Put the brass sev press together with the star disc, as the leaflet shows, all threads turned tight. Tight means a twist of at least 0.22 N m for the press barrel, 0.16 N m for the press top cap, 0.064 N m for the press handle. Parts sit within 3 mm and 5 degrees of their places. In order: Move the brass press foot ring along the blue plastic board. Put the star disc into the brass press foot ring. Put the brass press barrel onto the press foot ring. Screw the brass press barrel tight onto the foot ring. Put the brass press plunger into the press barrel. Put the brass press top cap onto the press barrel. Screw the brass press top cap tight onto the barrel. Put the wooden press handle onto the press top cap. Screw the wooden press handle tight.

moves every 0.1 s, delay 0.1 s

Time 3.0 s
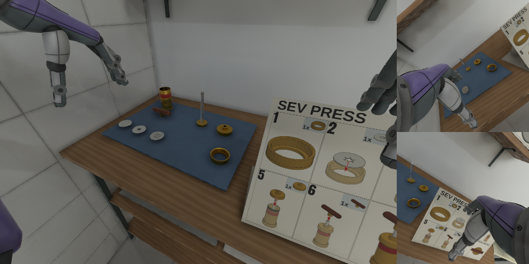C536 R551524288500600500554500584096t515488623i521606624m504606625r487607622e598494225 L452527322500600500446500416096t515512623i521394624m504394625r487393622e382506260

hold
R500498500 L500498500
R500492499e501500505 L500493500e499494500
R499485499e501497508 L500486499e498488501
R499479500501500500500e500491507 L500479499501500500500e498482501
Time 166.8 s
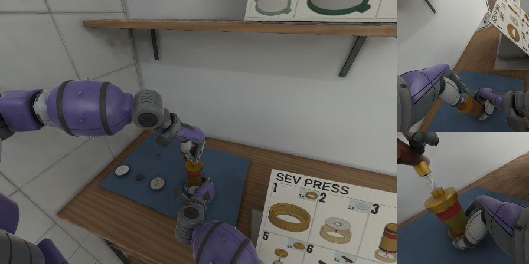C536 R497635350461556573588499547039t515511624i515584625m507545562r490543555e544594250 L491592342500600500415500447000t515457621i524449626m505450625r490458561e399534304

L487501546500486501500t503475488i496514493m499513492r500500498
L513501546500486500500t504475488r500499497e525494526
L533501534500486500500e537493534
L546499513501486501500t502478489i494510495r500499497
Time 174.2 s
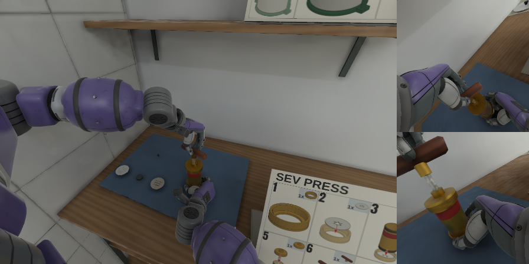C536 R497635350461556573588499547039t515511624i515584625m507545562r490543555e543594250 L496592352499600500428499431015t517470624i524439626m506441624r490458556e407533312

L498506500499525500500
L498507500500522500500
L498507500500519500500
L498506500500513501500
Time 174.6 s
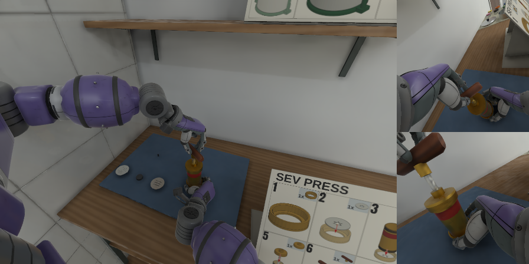C536 R497635350461556573588499547039t515511624i515584625m507545562r490543555e543594250 L496592352500600500409500458015t517470624i524439626m505441624r490457555e407534312

L498506500500507501500
hold
hold
Lt499471488i497518493m500512495
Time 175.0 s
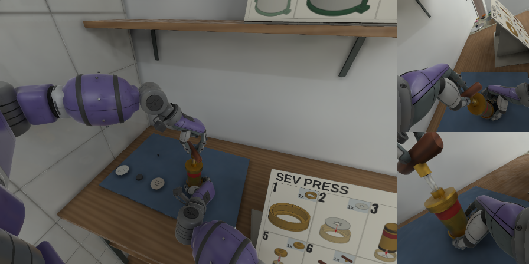C536 R497635350461556573588499547039t515511624i515584625m507545562r490543555e543594250 L496592352500600500406500467015t517470624i524439626m505440624r490457555e407534312

L498507500499503500500
L498508500499506500500
L498509500500510501500
L498509500500514501500
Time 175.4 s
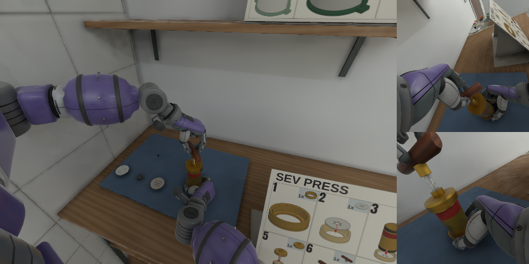C536 R497635350461556573588499547039t515511624i515584625m507545562r490543555e543594250 L496592352501600500405500470015t516470624i525439626m505440625r490457555e407534312

L498509500500517501500
L498509500499519501500
L498509500499520501500
L498509500500520501500t498471488
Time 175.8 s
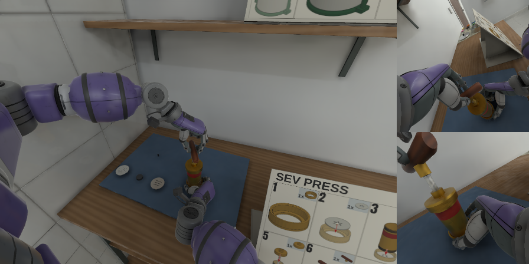C536 R497635350461556573588499547039t515511624i515584625m507545562r490543555e543594250 L496592352500600500400500495015t516470624i525439626m505441625r490457555e411534315

L498509500500518501500
L498509500500516501500
L498509501500510501500
hold
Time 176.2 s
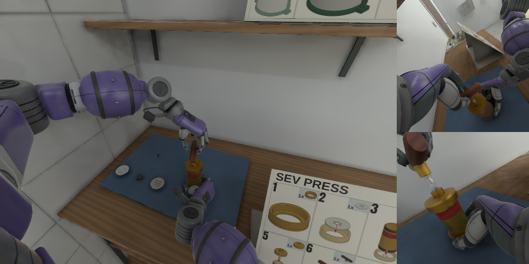C536 R497635350461556573588499547039t515511624i515584625m507545562r490543555e543594250 L496592352500600500402500518015t516470624i525440626m505441625r490457555e414535317

hold
L500501501500500500500
hold
hold
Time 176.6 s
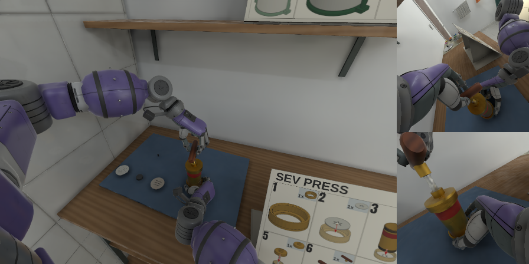C536 R497635350461556573588499547039t515511624i515584625m507545562r490543555e543594250 L496592351500600500402500519014t514470624i525440626m505440625r490457555e414535317

hold
L500500500
hold
hold
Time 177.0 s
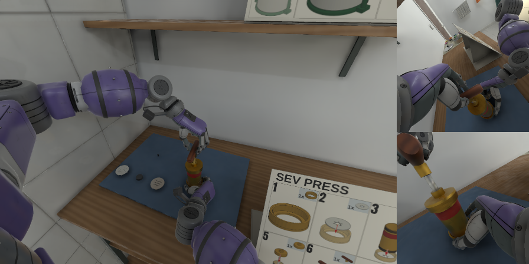C536 R497635350461556573588499547039t515511624i515584625m507545562r490543555e543594250 L496592351500600500402500519014t512469624i525441626m505439626r490457555e414535317

hold
Rt500525496i502475496 L500501501t503473490i496515494
Rt500512499i501488499 L499505501t501486496i498507497m500507497
R500500500500499500500t500499500i501500500 L498509501499500501500t501500500i501500500m500501500
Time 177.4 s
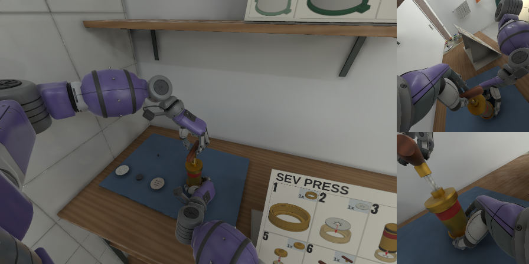C536 R497635350461556573588499547039t515511624i515584625m507545562r490543555e543594250 L496592351500600500402500519014t512470624i524441626m505439626r490457555e414535317

Ri500501500 L498510501499500501500t500501500i501499500m500499500
R500501500500500500500t500498500i500501500 Lt500501500i500498500m500498500
R501500499t500498500i500501500 Lt500501500i500498500m500498500
R502498496t500497500i500503500 L499499500t500503500i500497500m500497500
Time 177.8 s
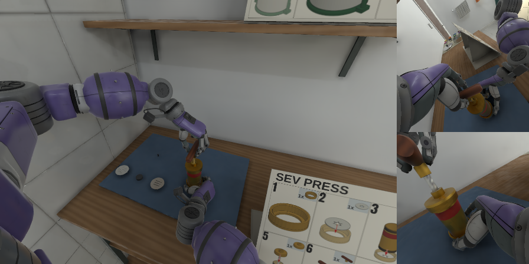C536 R497635349461556573588499548043t515508624i515587625m507545562r490543555e544594250 L496594352500600499402500519019t512472624i525439626m506437626r490457555e414536317

R504495492t500491500i500508500m500499505r500498504 L500492499t501508500i500490500m500492500r500502504
R506491488t500488500i500512500m500499506r500497506 L501483499t502512500i499486499m500488499r500501505
R509486483i500508500m500500506r500497507 L500475499t502516500i499483499m500484499r500501505
R511480479m500500506r500499506 L497470496i499486500m501487500r500501506
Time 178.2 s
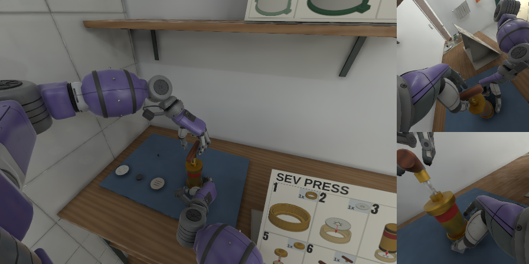C536 R499632346461556573588499548058t515498625i515598625m507544567r490540560e550596247 L496590351500600500402500519040t513481624i525427625m506426625r490458559e413534317

R513471476m500500505e527502490 L492467488t501507500r500501505
R513465476m500499504r500501503e527499492 L486470479r500501504
R510464480e521497495 L484477475
R508467484e516497497 L485482476
